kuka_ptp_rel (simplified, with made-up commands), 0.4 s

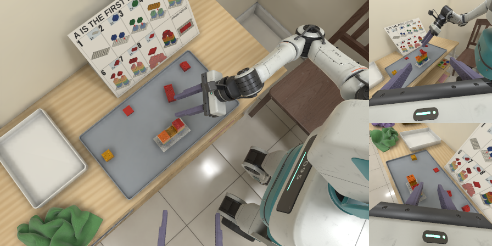R joints 49 39 -56 126 -142 74 38, 503 -54 147, 60 40 -69, 55 -83 0, 48. L joints -18 33 48 141 111 -90 145, 303 221 243, 41 -82 -41, -89 -46 2, 128. Torso joints 337. Camera 357 168 1029, 11 -20 -97, -86 -50 0

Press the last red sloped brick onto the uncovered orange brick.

R: PTP_REL {A1 0.36, A2 -6.10, A3 -1.35, A4 -0.81, A5 -9.81, A6 14.23, A7 14.23}
